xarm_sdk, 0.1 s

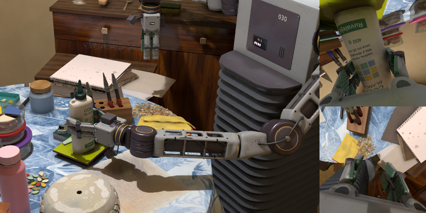R 397 -298 978, 0 -1 -100, -42 -91 1, 60. L 756 -133 889, 40 -92 -4, 92 40 0, 70. Camera 1283 1019 1659, -50 -71 -50, -82 56 3
right.set_servo_cartesian([396.8, -297.9, 977.9, 179.6, 0.1, -24.9])
right.set_gripper_position(453)
left.set_servo_cartesian([755.8, -132.5, 889.0, -179.8, 87.6, 113.5])
left.set_gripper_position(533)

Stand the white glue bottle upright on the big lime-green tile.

right.set_servo_cartesian([396.5, -297.9, 978.2, 179.6, 0.1, -24.9])
left.set_servo_cartesian([755.6, -131.9, 888.9, -180.9, 87.6, 112.6])
left.set_gripper_position(761)
